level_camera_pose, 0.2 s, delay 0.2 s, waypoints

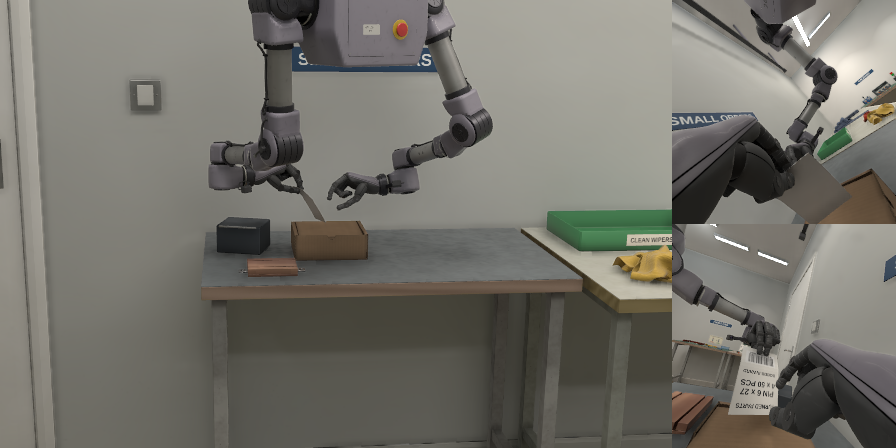R 5 523 2614, -68 64 -35, -73 -65 22, 12, tips 15 28 124, 22 66 125, 5 44 74, -11 40 66, -27 38 60. L -102 475 2562, 71 63 32, -58 78 -24, 0, tips 15 -40 123, 21 -51 125, 5 -51 125, -12 -43 55, -28 -40 51. Base. Camera 671, 0 22 98, 100 -1 0
R501631904432564465427435522012t500500500i500500500m500500500r500500500l500500500 L475619890571563532442578476000t500500500i500500500m500500500r500500500l500500500 B500500500

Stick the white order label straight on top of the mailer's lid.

Lt501491496i499507497m500505498l500501501 B500500399
